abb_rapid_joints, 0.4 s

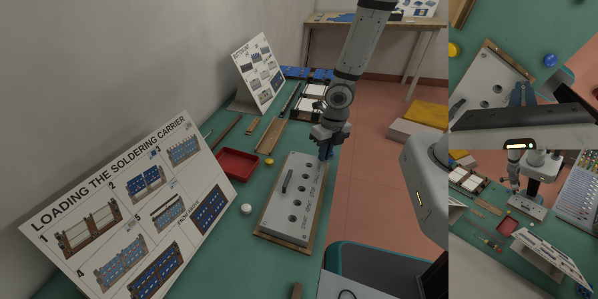R joints 10 30 142 -3 7 43, 377 -60 850, 1 -1 -100, -77 -63 0, 8. Torso joints 539. Base. Camera 451 613 1370, 30 -73 -61, -94 -33 -6
MoveAbsJ [10.5,30.2,142.3,-2.6,6.8,42.7], vmax, fine, tool0;
g_MoveTo 7.6;
Set_torso [538.6];
Set_base [0.0,0.0,0.0];

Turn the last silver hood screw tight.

MoveAbsJ [10.6,30.2,142.6,0.3,6.8,91.2], vmax, fine, tool0;
g_MoveTo 0.0;
